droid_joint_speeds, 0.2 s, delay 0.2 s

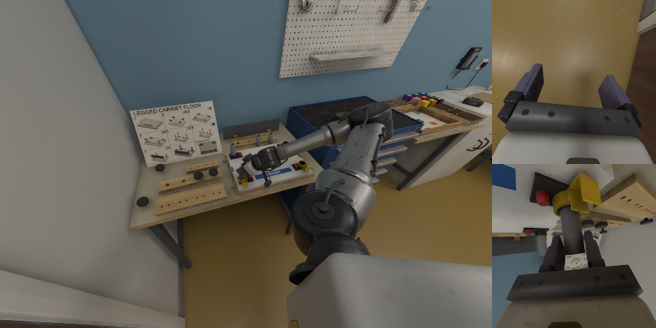R joints 76 128 -109 131 -149 29 -116, 229 -606 948, 63 -29 -72, 43 90 1, 34. L joints 24 -11 138 49 6 8 140, 76 360 392, -31 44 -84, 93 31 -19, 94. Torso joints 336. Base. Head -85 44. Camera 167 -82 1490, 6 -72 -69, -100 -9 0

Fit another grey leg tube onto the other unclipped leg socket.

[-0.05, 0.01, 0.06, 0.01, 0.05, 0.00, -0.01, 0.51, 0.00, 0.00, 0.00, -0.01, 0.00, 0.00, 0.00, 0.00, 0.001, 0.000, 0.000, 0.00, 0.00, 0.00]
